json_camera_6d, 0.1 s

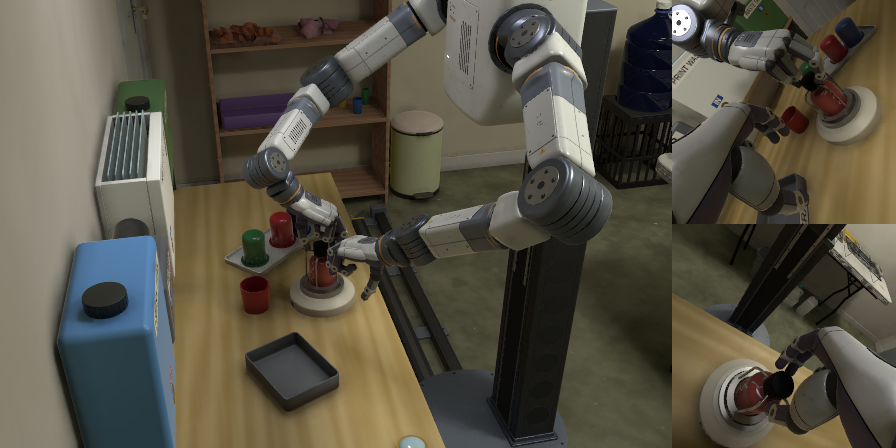R -34 44 1606, 1 86 51, 100 -5 7, 39, tips 14 20 124, 23 74 125, 6 73 125, -10 41 59, -22 40 53. L 29 111 1464, -29 76 58, 68 59 -44, 67, tips 15 -6 124, 24 -88 125, 6 -87 126, -10 -40 66, -22 -39 60. Base. Camera 1754, -2 -86 -51
{"right": {"position": [-0.034, 0.044, 1.606], "rotation": [-0.086, -0.510, 0.856, 0.996, -0.055, 0.068], "gripper": 0.039, "thumb": [0.014, 0.020, 0.124], "index": [0.023, 0.074, 0.125], "middle": [0.006, 0.073, 0.125], "ring": [-0.010, 0.041, 0.059], "little": [-0.022, 0.040, 0.053]}, "left": {"position": [0.029, 0.111, 1.464], "rotation": [0.677, -0.263, 0.687, 0.677, 0.589, -0.441], "gripper": 0.067, "thumb": [0.015, -0.006, 0.124], "index": [0.024, -0.088, 0.125], "middle": [0.006, -0.087, 0.126], "ring": [-0.010, -0.040, 0.066], "little": [-0.022, -0.039, 0.060]}, "base": [0.000, 0.000, 0.000]}

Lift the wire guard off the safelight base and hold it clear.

{"right": {"position": [-0.034, 0.044, 1.606], "rotation": [0.384, -0.473, 0.793, 0.923, 0.182, -0.338], "gripper": 0.039, "thumb": [0.015, 0.019, 0.124], "index": [0.023, 0.074, 0.125], "middle": [0.006, 0.074, 0.125], "ring": [-0.010, 0.040, 0.062], "little": [-0.022, 0.040, 0.057]}, "left": {"position": [0.029, 0.111, 1.465], "rotation": [0.677, -0.263, 0.688, 0.677, 0.589, -0.442], "gripper": 0.067, "thumb": [0.015, -0.006, 0.124], "index": [0.024, -0.088, 0.125], "middle": [0.006, -0.088, 0.126], "ring": [-0.010, -0.040, 0.066], "little": [-0.021, -0.039, 0.060]}, "base": [0.000, 0.000, 0.000]}
